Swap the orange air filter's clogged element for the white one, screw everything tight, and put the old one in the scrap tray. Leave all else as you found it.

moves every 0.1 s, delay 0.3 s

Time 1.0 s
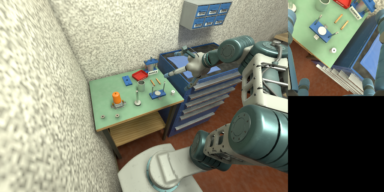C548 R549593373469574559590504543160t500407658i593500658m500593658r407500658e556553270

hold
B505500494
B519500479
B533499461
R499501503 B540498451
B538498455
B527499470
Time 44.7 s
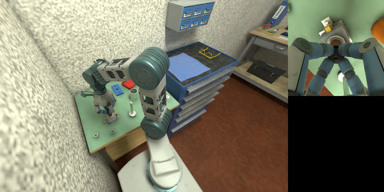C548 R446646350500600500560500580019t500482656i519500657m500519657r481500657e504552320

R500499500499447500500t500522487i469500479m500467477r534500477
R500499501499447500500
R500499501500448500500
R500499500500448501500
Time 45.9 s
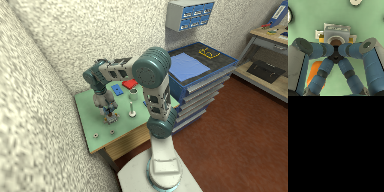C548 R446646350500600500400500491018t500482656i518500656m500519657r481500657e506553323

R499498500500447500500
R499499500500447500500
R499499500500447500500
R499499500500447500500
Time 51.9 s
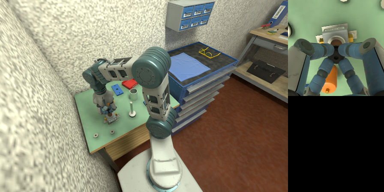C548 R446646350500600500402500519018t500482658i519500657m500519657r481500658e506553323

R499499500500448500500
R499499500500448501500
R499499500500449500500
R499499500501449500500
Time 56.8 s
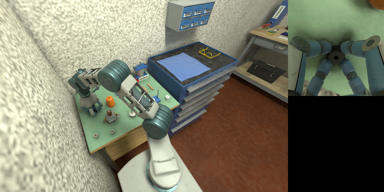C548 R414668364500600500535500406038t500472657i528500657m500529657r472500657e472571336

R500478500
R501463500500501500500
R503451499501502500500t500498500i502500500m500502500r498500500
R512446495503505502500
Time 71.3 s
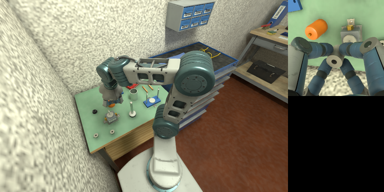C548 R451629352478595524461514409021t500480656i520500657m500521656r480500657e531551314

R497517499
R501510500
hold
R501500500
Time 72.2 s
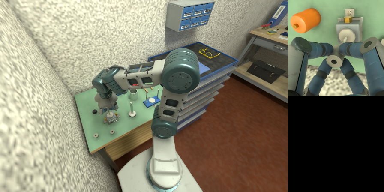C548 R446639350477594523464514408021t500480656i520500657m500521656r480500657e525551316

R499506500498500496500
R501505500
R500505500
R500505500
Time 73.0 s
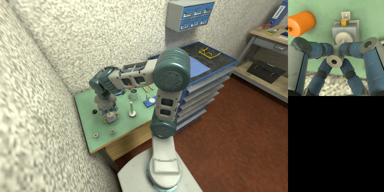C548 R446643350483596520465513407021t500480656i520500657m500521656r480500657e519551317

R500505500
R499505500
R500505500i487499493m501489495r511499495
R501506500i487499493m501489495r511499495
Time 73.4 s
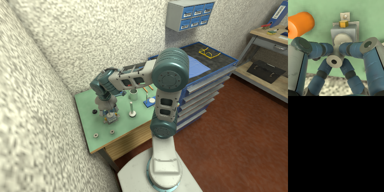C548 R446645350483596520465513407021t500480656i520500657m500521656r480500657e518551317

R500506500i487499493m501489495r511499495
R500505500i487499493m501489495r511499495
R500505500i487499493m501489495r511499495
R500505500i487499493m501489495r511499495
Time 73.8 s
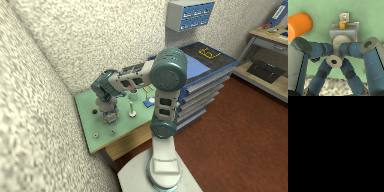C548 R446648350483596521465513407021t500480656i520500657m500520656r480500657e517551317

R500505500i487499493m501489495r511499495
R500505500i487499493m501489495r511499495
R500506500i487499494m501489495r511499495
R500506500i487499494m501489495r511499495
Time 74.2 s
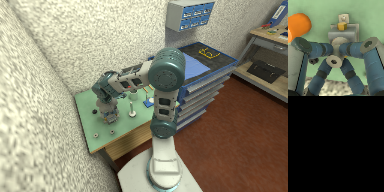C548 R446650350483596521465513407021t500480656i520500656m500520656r480500657e516551318

R500505500i487499494m501489495r511499495
R500505500i487499493m501489495r511499495
Ri487499493m501489495r511499495
R500501500i487499493m501489495r511499495
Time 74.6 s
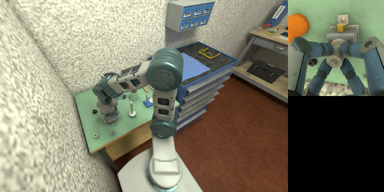C548 R446652350483596520465513407021t500480656i520500656m500520656r480500657e515551318

Ri487499494m501489495r511499495
Ri487499494m502489495r511499495
Rt500504499i489499495m501492496r509499496
Rt500501499i496500498m500497498r503500498
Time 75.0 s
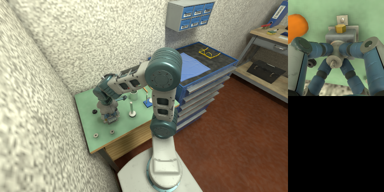C548 R446653350483596521465513407023t500479656i522500657m500522656r479500657e514551318

Rt500499500i501500500m500501500r499500500
Rt500497500i503500500m500503500r497500500
Rt500495500i505500500m500505500r495500500
Rt500492500i508500500m500508500r492500500
Rt500493501m500507501
Ri504500501r495500501
R500499500i502500501m500502501
R500490500
R499480500500499500500
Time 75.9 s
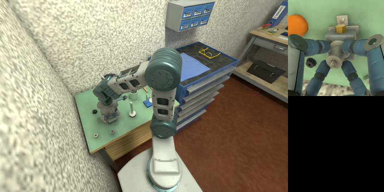C548 R446653350483596520465513407038t500471657i529500657m500529657r471500657e514551318

R493469503499496498500
R484464507499491495500
R468472514497481492500e469506512
R453487520495472489500
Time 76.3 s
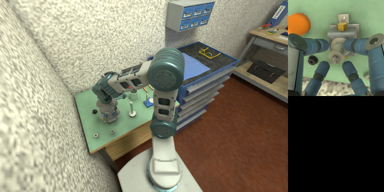C548 R446648350483596520466513407040t500471657i530500657m500530657r470500658e517551317

R447500524494468488500
R446508523493468489500
R457520518494474492500
R469531514495481495500
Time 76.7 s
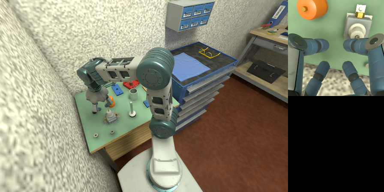C548 R431638356490599511498511401041t500471657i530500658m500530657r470500658e497555324

R483536508497489498500
R492535503499495500500
R498527501
R500518500
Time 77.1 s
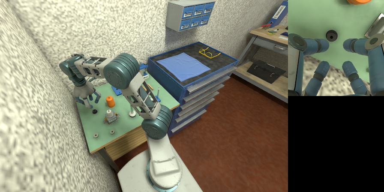C548 R415647363500600500532500405041t500471657i530500657m500530657r470500658e477565333

R500510500
hold
hold
hold
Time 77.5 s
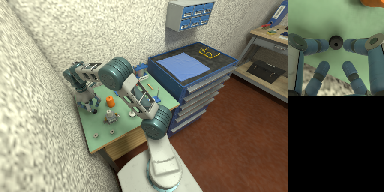C548 R414657363500600500534500406041t500471657i530500658m500530657r470500658e475568334

R500507500
R500515500
R500519501
R501519501
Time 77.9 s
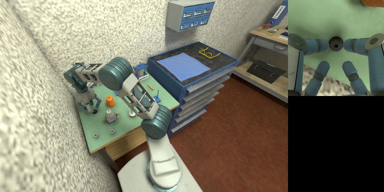C548 R413659364500600500534500406041t500471657i530500658m500530657r470500658e474568334

R500516500
R500512500
R500506500
hold
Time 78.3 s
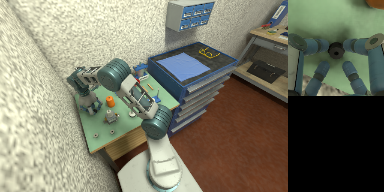C548 R413666364500600500534500406041t500471657i530500658m500530657r470500658e472570336

hold
Rt500506500i494500500m500494500r506500500
R500500500t500512500i488500500m500488500r512500500
Rt500512500i488500500m500488500r512500500
Rt500506500i494500500m500494500r506500500
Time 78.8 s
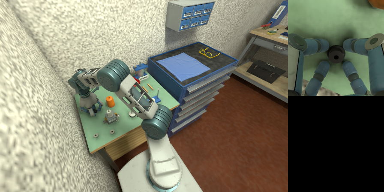C548 R414668364500600500534500406040t500471657i530500658m500530657r470500658e472571336

Rt500506497i489500495m500489495r511500495
Rt500515491i476500486m500476486r523500486
Rt500523485i465500476m500465476r534500476
Rt500522486
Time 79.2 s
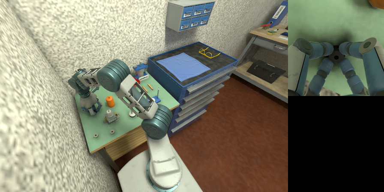C548 R413668364500600500534500406022t500480658i521500658m500521658r479500658e472571336

Rt500521487i467500477r532500478
Rt500515491i474500483m500473483r525500484
Rt500513493i477500486m500476486r522500487
hold
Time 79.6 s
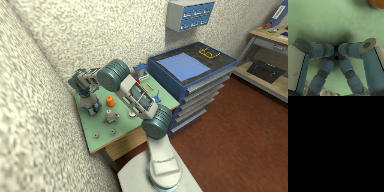C548 R414668364500600500534500406018t500482656i519500657m500520657r482500656e472571336

Rt500514493
R500498500
R500490500500499500500
R500479500
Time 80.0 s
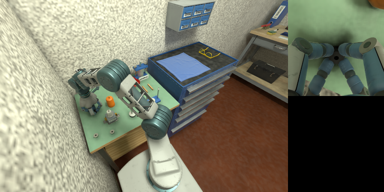C548 R414668364500600500534500406019t500482656i519500657m500520657r481500657e472571336

R500464500
R502453499500499499500
R509448496500496499500t500515492i475500485m500474484r524500485
R519450492500494500500t500517491i472500482m500471481r527500483
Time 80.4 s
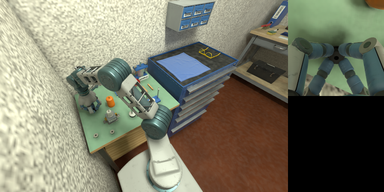C548 R413659364499600500535500406019t500482656i519500657m500520657r481500657e474568334

R534464486500492500500t500519489i469500479m500468478r530500480
R546479481500491499500t500520489i467500478m500466477r532500479
R549492480499490499500m500467477
R545499482499491499500
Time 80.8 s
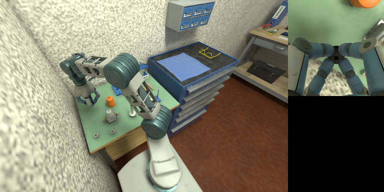C548 R421640360499600501543501410019t500482656i519500657m500519657r481500656e486560330

R536504485499492499500
R528507488499494499500
R518510493499496499500
R510510496
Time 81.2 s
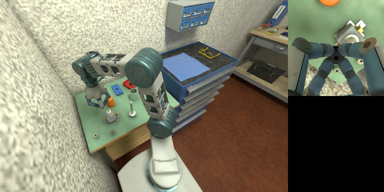C548 R440638353500600501554501416018t500482656i519500657m500519657r482500656e503554324

R504507498
R501503499500500500500
hold
hold
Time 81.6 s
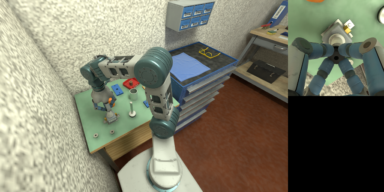C548 R445642351500600500557500418018t500482656i519500657m500519657r482500656e507553323

hold
R500502500
R500504499
R500505499
R501504500
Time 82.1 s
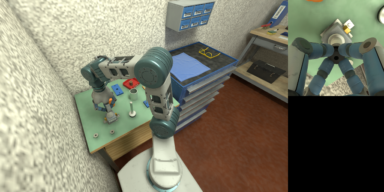C548 R445642351500600500557500418018t500482656i519500657m500519657r482500656e507553323

R501504500
R500504500
R500505500
R500506500
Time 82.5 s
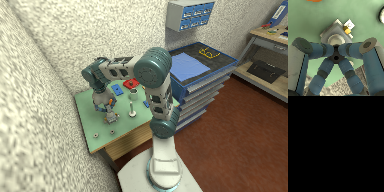C548 R445644351500600500557500418018t500482656i519500657m500519657r482500656e507553323

R500505500
R499504501m501466476
hold
R499500500
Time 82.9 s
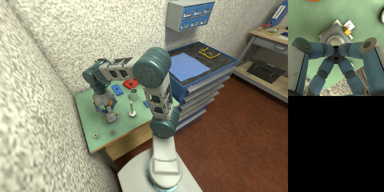C548 R445646351500600500557500418018t500482656i519500657m500519657r482500656e506553324

hold
hold
hold
hold
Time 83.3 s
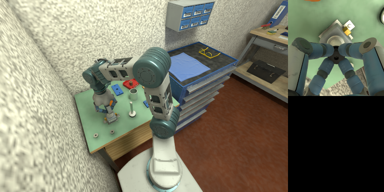C548 R445646350500600500557500418018t500482656i519500657m500519657r482500656e506553324

hold
R499501501500513500500
R499501501500528500500
R499501501501542500500
R499501501501551500500
R499501501500556501500
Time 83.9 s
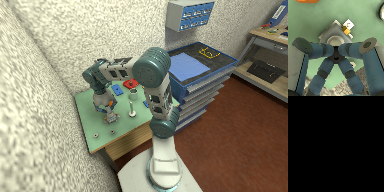C548 R445646351501600500540499408018t500482656i519500657m500519657r482500656e506553324

R500501501500557501500
R500501501500556500500
R499501501500556499500
R499501500500556500500
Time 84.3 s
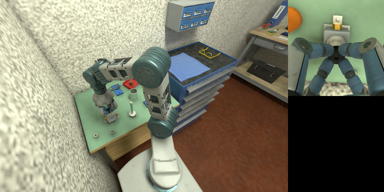C548 R446646351500600500464500407018t500482656i519500657m500519657r482500656e506553323

R500501500500556500500
R500501500500556500500
R500501500500556500500
R500501500500556500500
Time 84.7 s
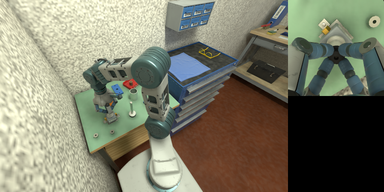C548 R446646351500600500407500462018t500482656i519500657m500519656r482500656e505552322

R499501500500556500500
R499501500500556499500e498500500
R499501500500555500500
R499501500500555500500
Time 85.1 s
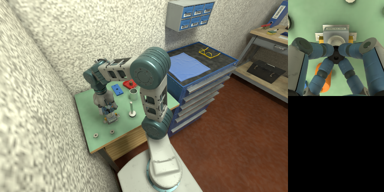C548 R446646350500600500410499543018t500482656i519500656m500519656r482500656e504552320

R499501500500556500500
R499501500500556500500
R499501500500555501500
R499501500500555501500t500519489i467499477m501466476r532499478
